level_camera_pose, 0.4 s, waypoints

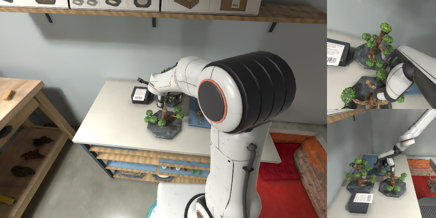R 10 639 609, -11 99 7, 53 0 85, 26, tips 24 34 154, 24 99 157, 9 63 93, -14 60 82, -31 58 75. Base. Camera 786, 0 76 65, 100 0 0
R503660402489599507553500585026t500500500i500500500m500500500r500500500l500500500 B500500500

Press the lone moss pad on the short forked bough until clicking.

R503659402489599507553500585026t500499500i500501500m500499512r500500508l501498508
